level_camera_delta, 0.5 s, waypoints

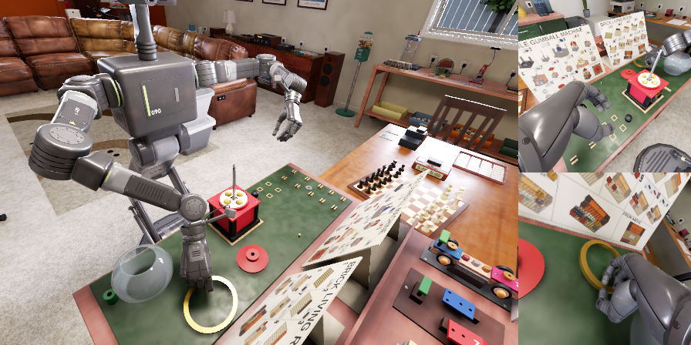R -106 654 360, 0 100 0, 26 0 -97, 0, tips 18 34 106, 21 55 108, 7 43 65, -9 40 58, -21 40 53. L 103 438 843, -49 84 -25, -45 0 89, 27, tips 15 -26 125, 23 -68 125, 6 -68 125, -10 -40 66, -21 -39 59. Base. Camera 680, 4 59 80, 100 -7 0

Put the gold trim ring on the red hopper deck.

R506418537499504500501t501507496i499491495m500501498r499502498l500501499 L500500500500500500499t500500500i500500500m500500500r500500500l500500500 B500500500
